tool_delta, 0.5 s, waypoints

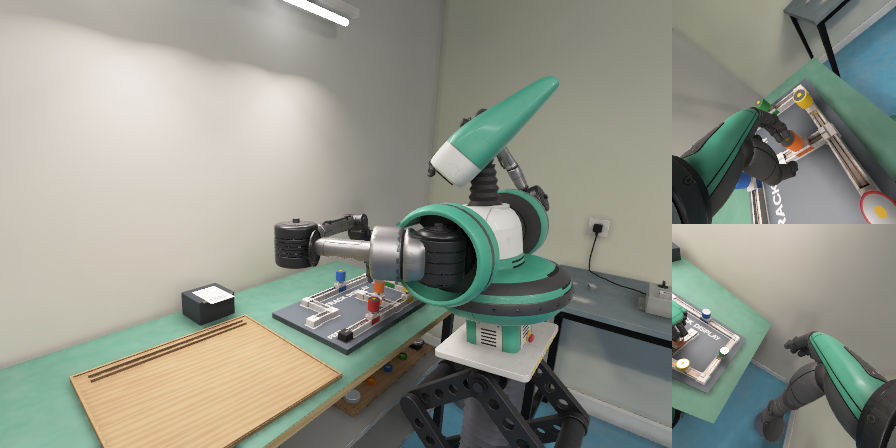R 395 85 1295, 0 100 0, -75 0 66, 96, tips 15 -12 123, 21 106 124, 4 106 125, -13 107 122, -28 104 102. L 142 412 1114, 0 100 0, -66 0 -75, 38, tips 15 -20 124, 24 -74 125, 6 -74 125, -10 -40 66, -22 -39 60. Base. Camera 1351, 1 21 98, 100 -3 0

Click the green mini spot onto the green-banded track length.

R500500500 L500502518500500500501t500500500i501501500m500500500r500500500l500499499 B500500500
